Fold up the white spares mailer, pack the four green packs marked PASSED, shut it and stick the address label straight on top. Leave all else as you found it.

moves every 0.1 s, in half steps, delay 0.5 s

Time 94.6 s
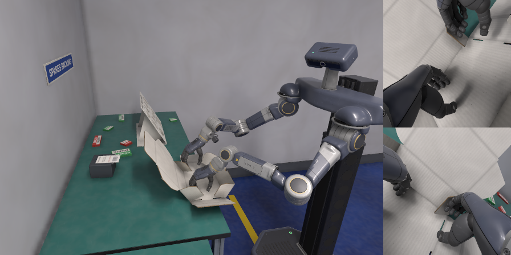C522 R507670536500600500403500475047t515515624i521577625m504578625r488579622l473581609e578645603 L519681501500600500597500474043t515482624i521424625m504424625r487423621l472421609e603641443

R480506588495500498500e529506540 Lt501497501
R479498590493500499500e527502536
R487486587495498498500e523494536 Lt500497501
R501460570498490501500
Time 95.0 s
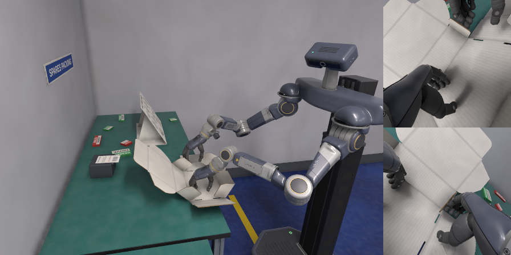C522 R509668546500600500403500475047t515515624i521578625m504578625r488579622l473581609e581647606 L519681501500600500597500474043t515482624i521424625m504424625r487423621l472421609e603641443

R510442546502478504500
R505452506505462506500
R496472476507450510500 Li500498501
R491484460508444512500
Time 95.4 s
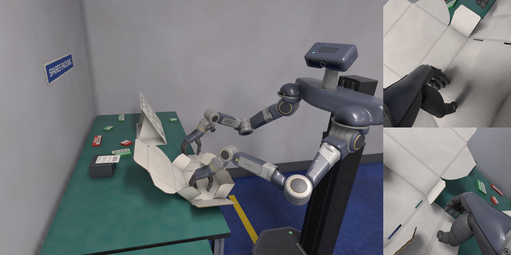C522 R506668565501600495403500474048t515515624i521578625m504578625r488579622l473581609e588648616 L519681501500600500597500474043t515482625i521424625m504424625r487423621l472421609e603641443

R488488459508442512500 Lt500498499
R487488457507442510500
R488488459508442512500
R490488458508442512500e468470484 Li500497500
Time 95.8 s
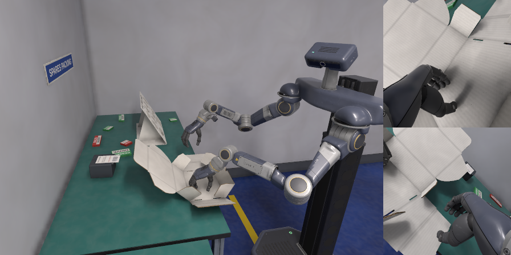C522 R507658572498600497411497454048t515515624i521578625m504578625r488579622l473581609e589644622 L519681501500600500597500474043t515482625i521424625m504424625r487423621l472421609e603641443

R490488458507442510500e467468480
R488488459507442510500e464466473
R488490464505448511500 Lt501498501i500497500
R493494479503470507500
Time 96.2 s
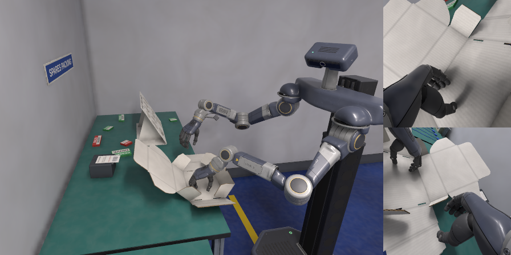C522 R504655563490599500440494420048t515515624i521578625m504578625r488579622l473581609e584640620 L519681501499600500597501474043t515483624i521425626m504424625r487423621l472421609e603641443

R499498494
hold
hold
R499502498500500500500
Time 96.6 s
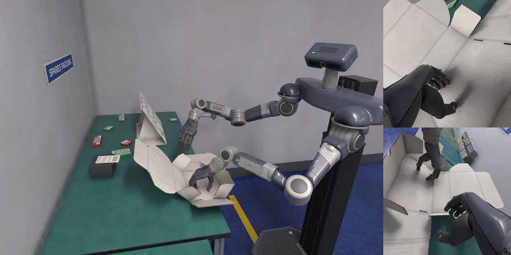C522 R501653555482598499480495402048t515515624i521578625m504578625r488579622l473581609e576633615 L519681501499600500597501474043t515482624i521424625m504424625r487423621l472421609e603641443

Lt500499500i501498500
R497498488502484504500
R493492475506462508500
R492490473505462506500 Li500498501
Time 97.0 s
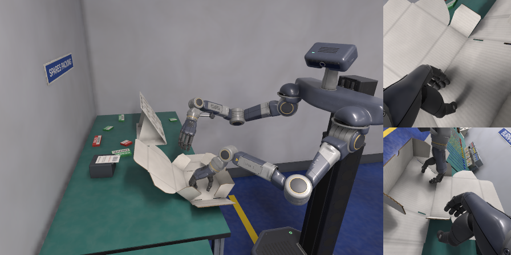C522 R501652553480598498488495401048t515515624i521578625m504578625r488579622l473581609e574631612 L519681501500600500597500474043t515482624i521423625m504423625r487423621l472421609e603641443

R495494485502482504500
hold
hold
R500502500500500500500
Lt500499501
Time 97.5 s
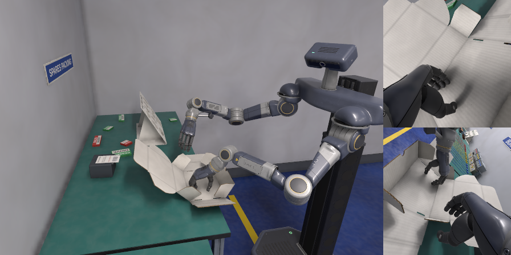C522 R500651550477597497502497400048t515515624i521578625m504578625r488579622l473581609e571629609 L519681501500600500597500474044t515482624i521423625m504424625r487423621l472421609e603641443

R493518499
R481544497
R476564495
R475568494
